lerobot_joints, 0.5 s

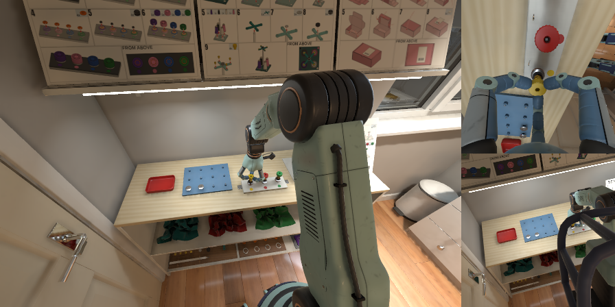R joints 14 26 106 2 42 -158, 456 -121 67, 0 0 -100, -79 62 -1, 21, tips 0 -19 132, 15 9 132, -16 10 132. Torso joints 288. Base. Head -25 42. Camera 48 175 666, 67 -31 -67, -42 -91 0
{"j1.pos": 14.5, "j2.pos": 25.6, "j3.pos": 105.6, "j4.pos": 2.3, "j5.pos": 41.7, "j6.pos": -158.0, "grip.pos": 15, "thumb_x.pos": 0.0, "thumb_y.pos": -19.3, "thumb_z.pos": 132.1, "index_x.pos": 15.3, "index_y.pos": 9.2, "index_z.pos": 132.1, "middle_x.pos": -16.5, "middle_y.pos": 9.5, "middle_z.pos": 132.4, "t1.pos": 287.5, "forward.pos": 0.0, "left.pos": 0.0, "turn_left.pos": 0.0, "pan.pos": -24.9, "tilt.pos": 41.9}

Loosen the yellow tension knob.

{"j1.pos": 14.5, "j2.pos": 25.5, "j3.pos": 105.6, "j4.pos": 2.4, "j5.pos": 41.8, "j6.pos": -167.5, "grip.pos": 17, "thumb_x.pos": 0.0, "thumb_y.pos": -22.2, "thumb_z.pos": 132.4, "index_x.pos": 17.9, "index_y.pos": 9.3, "index_z.pos": 132.2, "middle_x.pos": -18.9, "middle_y.pos": 10.3, "middle_z.pos": 132.6, "t1.pos": 287.6, "forward.pos": 0.0, "left.pos": -0.1, "turn_left.pos": 0.0, "pan.pos": -24.9, "tilt.pos": 41.9}
